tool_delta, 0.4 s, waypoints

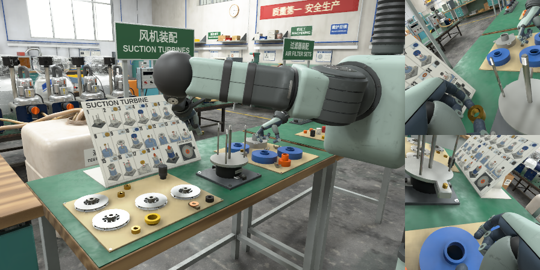R 277 349 1186, -5 91 -42, -99 0 10, 27, tips 13 12 91, 13 67 91, 5 37 62, -8 34 56. L -3 257 970, 42 91 5, 9 1 -100, 8, tips 15 -24 90, 15 -53 92, 5 -38 53, -8 -36 47. Base. Camera 416, 0 26 97, 100 -1 0

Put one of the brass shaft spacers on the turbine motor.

R499500500500500500499t500500500i500500500m500500500r500501499 L612474518495500509492t501489495i502512494m500500500r500500500 B500500500
